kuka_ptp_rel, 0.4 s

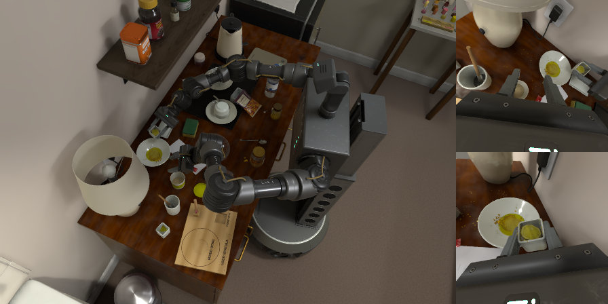R joints 80 12 -91 55 -25 5 -125, 778 17 96, 51 67 -54, 86 -38 34, 44. L joints 112 30 -113 114 -66 -32 4, 632 212 184, 71 1 -71, 16 -98 15, 50. Torso joints 627. Base. Camera 342 865 1458, 4 -51 -86, -98 -18 6

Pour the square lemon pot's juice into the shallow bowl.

R: PTP_REL {A1 -1.89, A2 3.05, A3 1.48, A4 -9.67, A5 -2.26, A6 23.72, A7 0.63}
R: GRIP(33.0)
L: PTP_REL {A1 -0.02, A2 0.02, A3 0.00, A4 -0.04, A5 0.04, A6 0.01, A7 -0.06}
